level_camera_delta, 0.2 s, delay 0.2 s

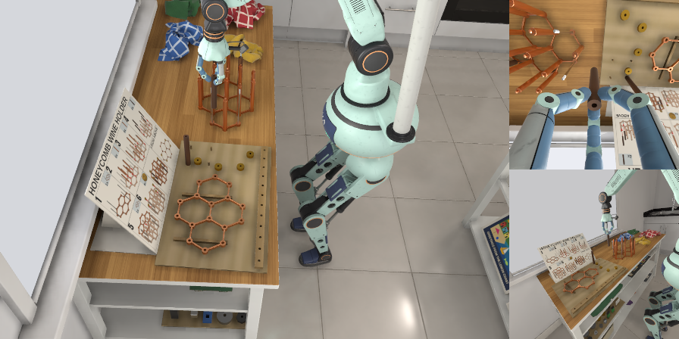R -77 922 1195, -1 100 0, -50 -1 -87, 13, tips 0 -14 146, 12 7 146, -13 7 146. Base. Camera 1189, 4 75 66, 100 -6 0

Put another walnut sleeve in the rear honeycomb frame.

R565467555500500499487t500508496i491493494m509495495 B500500500
